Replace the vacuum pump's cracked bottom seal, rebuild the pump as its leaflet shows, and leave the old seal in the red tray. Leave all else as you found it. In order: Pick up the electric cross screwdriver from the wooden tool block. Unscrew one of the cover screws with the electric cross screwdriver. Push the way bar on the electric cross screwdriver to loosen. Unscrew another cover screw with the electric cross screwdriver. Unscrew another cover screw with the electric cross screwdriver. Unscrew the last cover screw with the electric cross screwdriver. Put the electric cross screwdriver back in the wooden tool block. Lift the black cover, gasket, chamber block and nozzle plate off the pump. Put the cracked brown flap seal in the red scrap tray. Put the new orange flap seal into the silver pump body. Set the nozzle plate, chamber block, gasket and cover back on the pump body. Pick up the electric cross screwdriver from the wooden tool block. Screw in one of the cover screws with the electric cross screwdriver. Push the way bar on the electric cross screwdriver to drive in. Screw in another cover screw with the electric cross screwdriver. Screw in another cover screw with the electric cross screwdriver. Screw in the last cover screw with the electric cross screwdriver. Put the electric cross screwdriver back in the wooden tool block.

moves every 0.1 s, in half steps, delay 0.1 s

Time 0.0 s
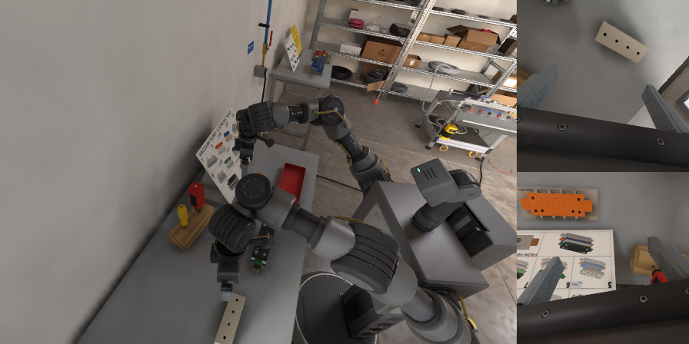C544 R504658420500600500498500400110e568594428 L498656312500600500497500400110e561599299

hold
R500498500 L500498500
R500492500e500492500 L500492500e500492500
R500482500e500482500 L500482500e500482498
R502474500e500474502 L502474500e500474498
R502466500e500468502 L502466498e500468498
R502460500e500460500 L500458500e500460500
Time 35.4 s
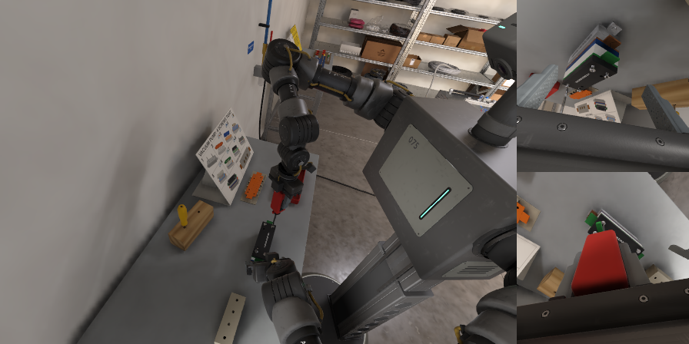C544 R536657376500600500558500418042e523559428 L526684334490581558401500483110e543609235

R441458513500538500500
R415482519500540500500
R397498522500542500500e505500518
R391502523500542502500 L498504504498500500470
R391500523500542502500 L499506514490508501500
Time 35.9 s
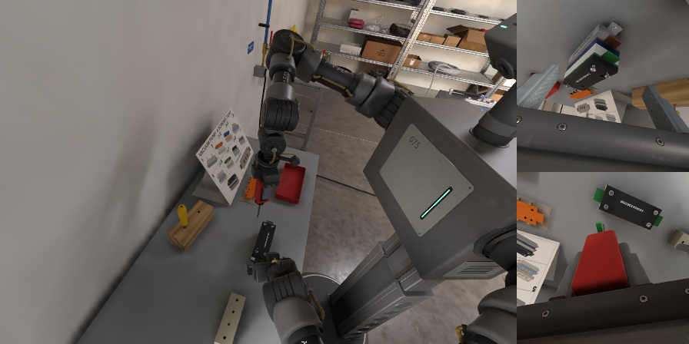C544 R520649379501600500531499405042e526555434 L526684334490581558401500483110e543609235

R395500522502542502500 L502506526480516502500
R395500522500542502500 L503506536472520502500
R395502522500540502500 L501508538468520501500
R396502524500540502500e489512465 L499508536466522501500e455458614
R395500522500540500500e486512453 L501506536466522503500e461456619
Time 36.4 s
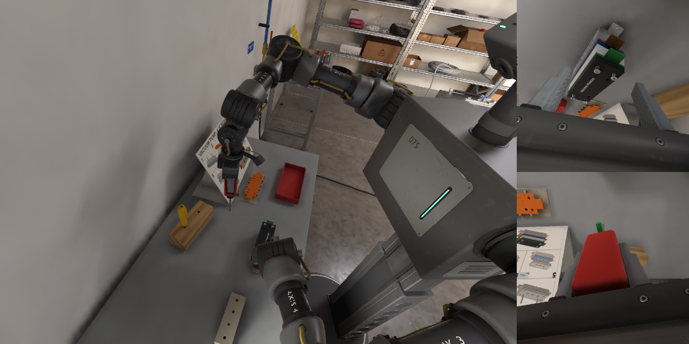C544 R491650385501600500492500400042e524558432 L526685341496591542400497498080e534604251

R395500520500542502500e485516443 L501504534466522503500
R397500518502542502500 L503504534468522503500
R409512517502538502500 L501504534468522503500
R423524514502532502500 L501506534468522503500
R450536508500518502500 L499504532468520503500
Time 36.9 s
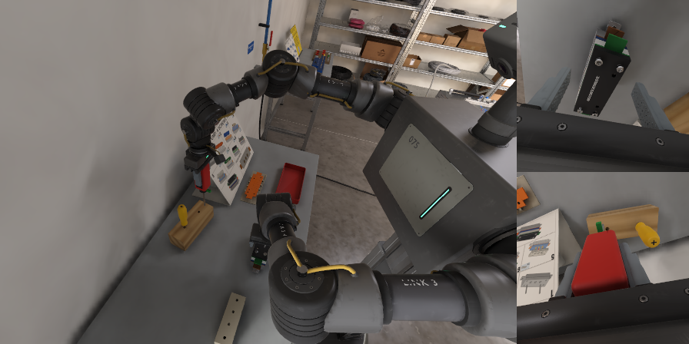C544 R466652390501600500459500409042e521564416 L526687350500599516402497518080e527596280

R474536502 L500502528472518502500
R494524500 L501500518484510501500
hold
hold
hold
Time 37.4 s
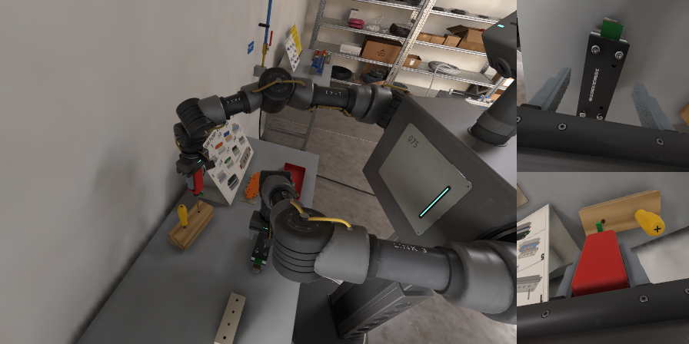C544 R461658391500600499454500411042e520573407 L526687355500600500404500528080e529592300

hold
hold
hold
L502500504
hold
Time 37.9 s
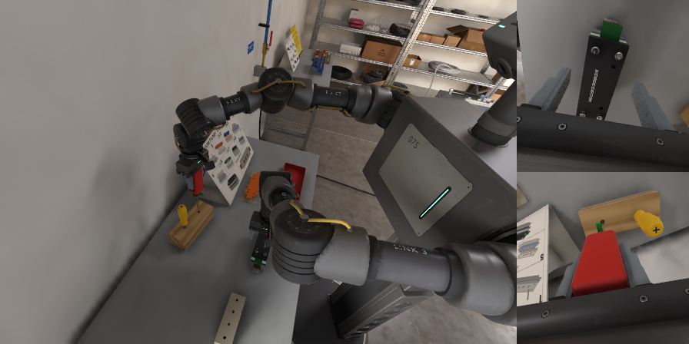C544 R461658391500600499454500411042e520572407 L526688355500600500404500528080e529592300

hold
hold
hold
hold
R502512500
R502526500
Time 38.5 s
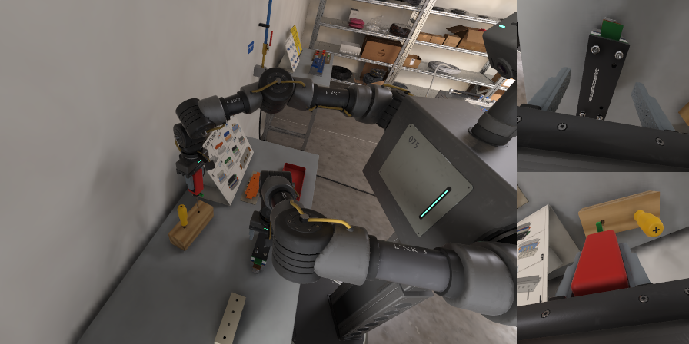C544 R461658391500600500454500411042e520572407 L526688355500600500404500528080e529592300

R502532500
R500526500502500502500 L500502502
R500526498 L505514514
R502530498e501536486 L510530527
R502542500 L513546535
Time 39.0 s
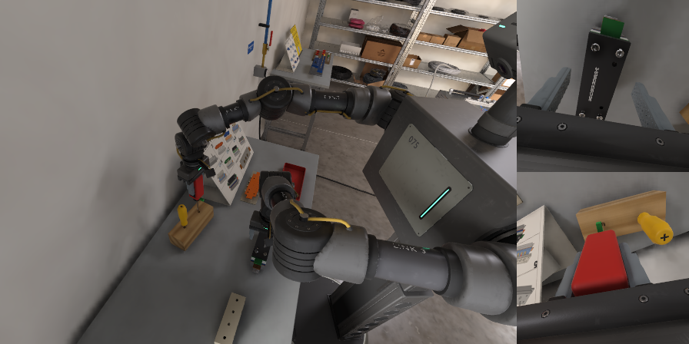C544 R461666391500600501454500411042e519578406 L526689357500600500404500528080e530593301

R502552502 L513554533
R500550502 L508558523
R500536500 L503558510
R500526498 L502552502
R502520498 L502542498e514542503
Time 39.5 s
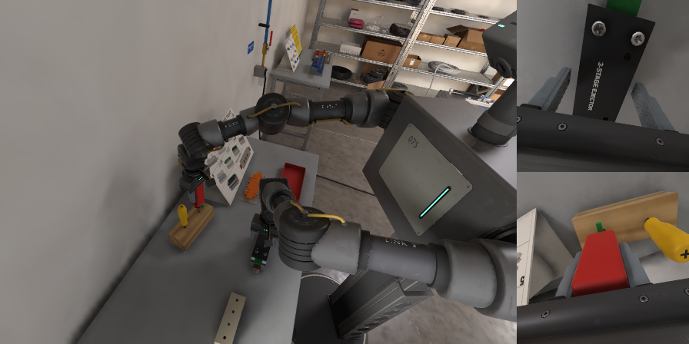C544 R461677391500600500454500411042e520588402 L528703363500600500404500528080e534603310

R500512498 L502524500
R500504500 L502510500
L500502500
R502500500498500500528 L500500500500500502460
L500500500500500500460
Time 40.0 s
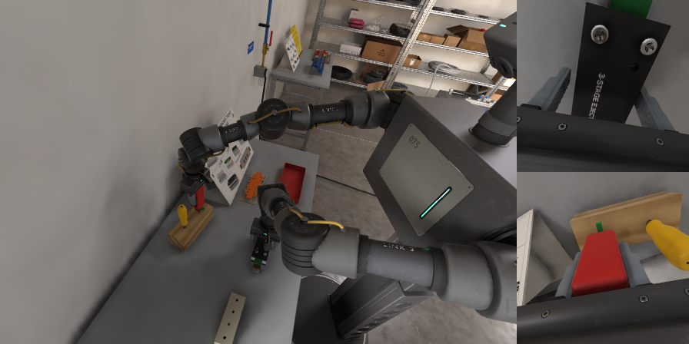C544 R461680391500600500454500411042e521591400 L528708362500600500404500528080e536608310

R500500500 L500500500500500500460
L500500498500500500460
L500498498500500500460
L500498498500500500490
R502498500 L500498498500500500490
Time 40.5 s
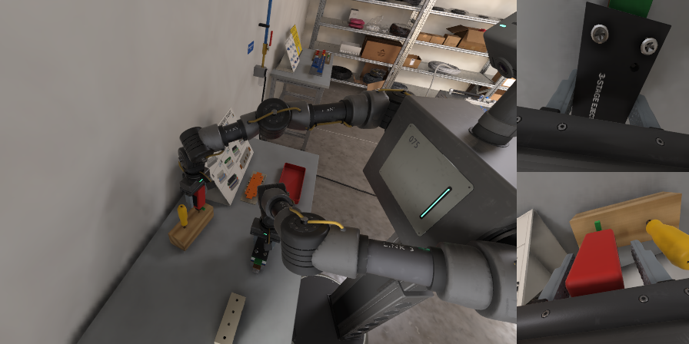C544 R461680391500600500454500411070e521591400 L528708362500600500404500528056e536608310

R504484498502494500500 L500496500500500500490
R508466495502486500500 L500492500
R523446488500478500500 L500488500
R539432481500472500500 L500482500
R550428474498468500500 L500480500
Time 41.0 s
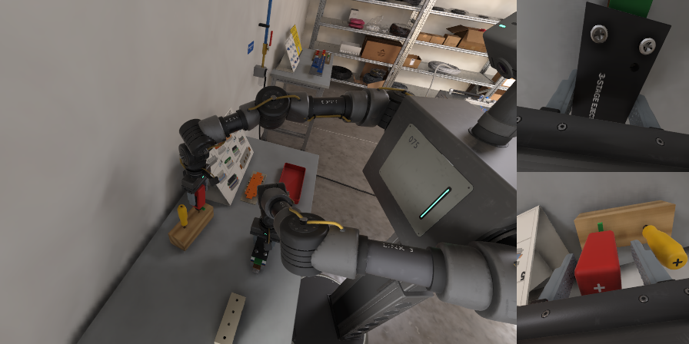C544 R464673389500600500464500407070e520585406 L528707362500600500404500528056e536608310

R556436471500470500500 L500480500
R546454476500478500500
R533470481500484498500e503468518
R517486491
hold
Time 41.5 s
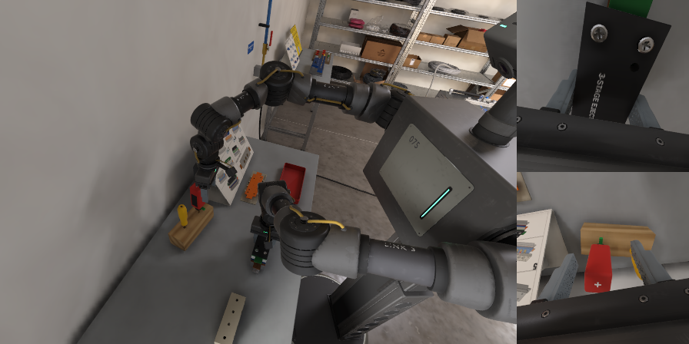C544 R474660384499600500483500401070e520572420 L528705362500600500404500528056e535607309

hold
hold
L500476500
L502458500
L502444500
R504500500500498500500 L502440500
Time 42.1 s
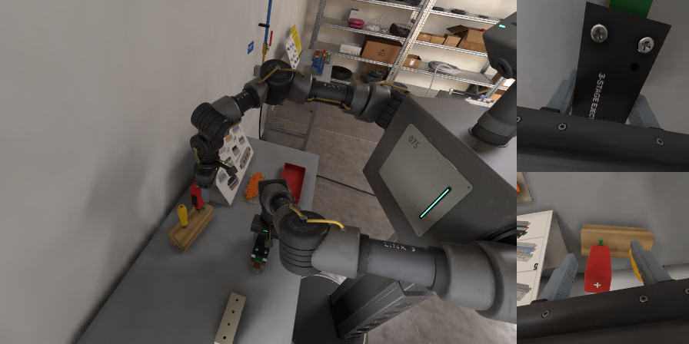C544 R475660384500600500483500401070e520571420 L528701362500600500404500528056e534605308

R520500496500488500500 L500432496
R539500491500476500500 L497434488
R557502485500466500500 L491448467
R565504483500462502500 L485464443e478458450
R565508483500460500500 L480480421e477456434
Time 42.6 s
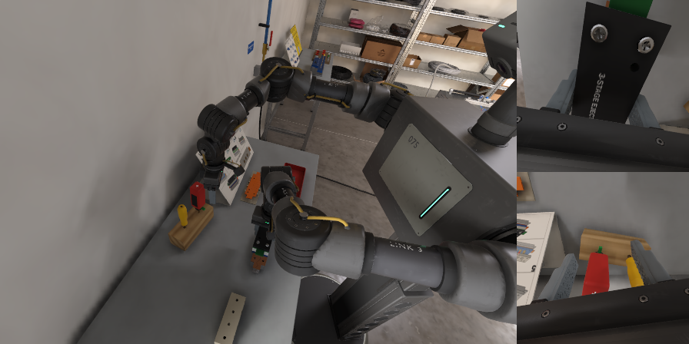C544 R481661383500600500497500400070e521570423 L527687360500600500404500528056e531596304

R563510483500460500500 L473490408e480470421
R563514483500460498500 L472498402e485486413
R561516483500460500500 L472498402e489490415
R561520485500460500500 L472498404e495488410
R559524487500460500500 L474498404e499490412
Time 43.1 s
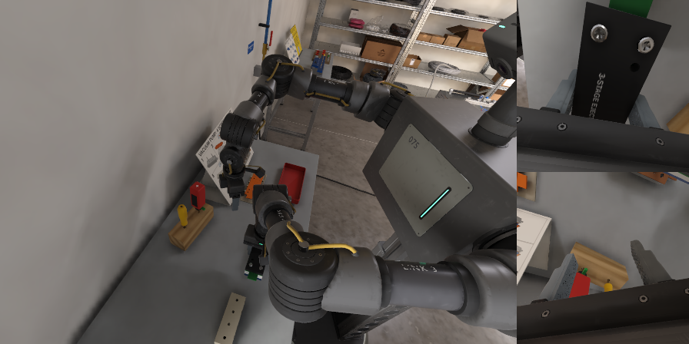C544 R496664379500600500532500405070e522570428 L521686338500600500404500528056e527590284

R557526487500460498500 L474498404e503490413
R555530486500460498500 L472498402498500500500e507490415
R553534486500460498500 L472496406e510498423
R553538488500460500500 L475496414e512500429
R551540490500460500500 L481498433e512500445
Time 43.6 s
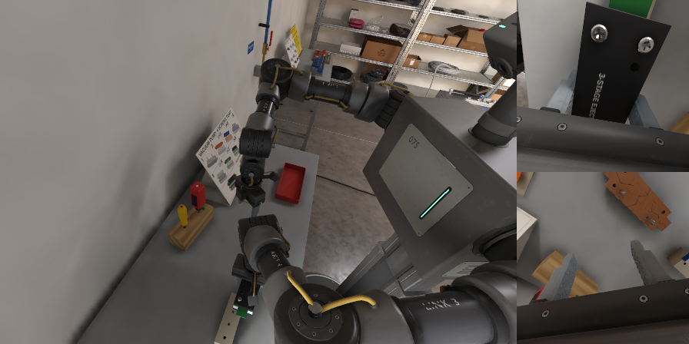C544 R510671375500600500562500422070e521574428 L514686314500600500404500528056e528588262

R551542490500458500500 L488498453e509496461
R547544490500460500500 L494496476e504492480
R547548490498460500500
R545550490498460500500
R543548491500460500500
